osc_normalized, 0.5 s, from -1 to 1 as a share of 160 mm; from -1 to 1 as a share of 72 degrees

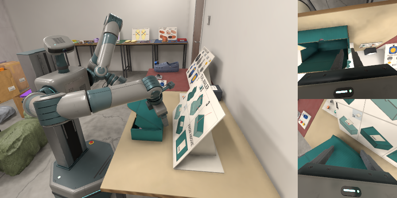R 706 -72 908, 0 56 -83, 61 -66 -44, 110. L 557 16 942, 80 16 -58, -22 97 -3, 31. Base. Camera 893 -749 1367, -31 83 -46, 94 33 -4

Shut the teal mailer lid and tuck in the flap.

[-0.002, 0.000, 0.001, 0.000, 0.000, 0.000, -0.71, -0.088, -0.595, 0.347, -0.002, 0.104, -0.016, -0.37, 0.000, 0.000, 0.000]
